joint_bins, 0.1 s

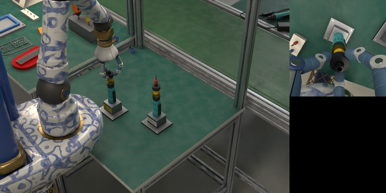R joints -22 12 3 133 -1 35 115, 356 131 955, 1 0 -100, 0 -100 0, 27, tips 0 -20 146, 23 8 147, -16 13 146. Torso joints 564. Base. Camera -393 -1131 2097, 45 61 -66, 79 -61 -3

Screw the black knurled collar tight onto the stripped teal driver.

128 128 128 128 128 128 128 51 128 127 128 130 129 128 127 129 128 128 128 128 128
